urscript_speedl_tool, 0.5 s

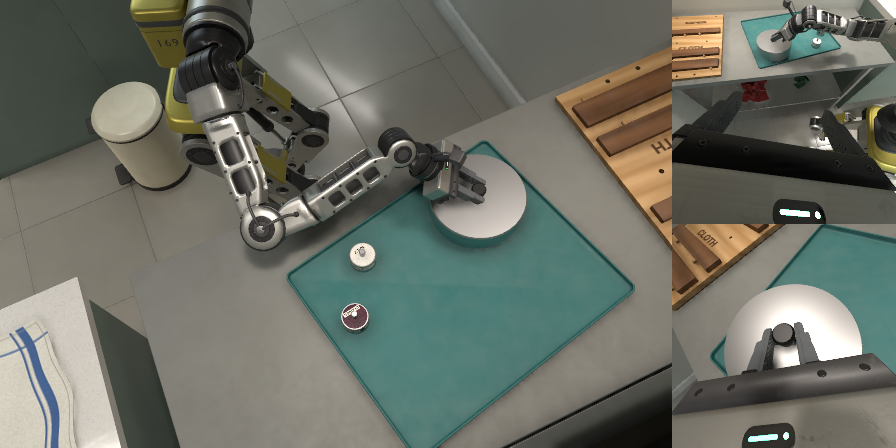R 191 1061 569, 77 63 -13, -17 0 -99, 29. L 26 794 1098, 16 58 -80, -99 13 -10, 110. Camera 1142, -8 90 43, 100 9 0

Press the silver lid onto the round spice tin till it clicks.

speedl(in_tool([-0.003, -0.001, 0.004, 0.00, 0.00, 0.00]), a=5) # right
rq_move(253) # right
speedl(in_tool([0.000, 0.000, 0.000, 0.00, 0.00, 0.00]), a=5) # left
rq_move(0) # left
